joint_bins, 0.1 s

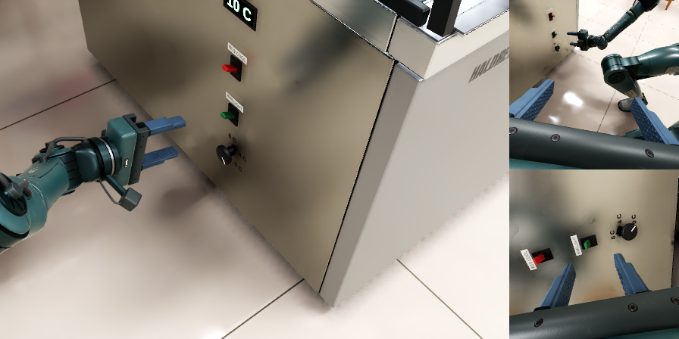R joints -24 42 -21 88 -67 -53 37, 346 -490 313, 77 -57 -27, -22 16 -96, 56. L joints 20 30 -15 116 97 -95 122, 345 86 591, -23 -83 -50, -95 30 -5, 110. Torso joints 17. Camera -276 -736 1036, 63 10 -77, 24 -97 7

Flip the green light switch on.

128 127 127 127 124 126 131 223 128 128 128 128 128 128 128 255 128
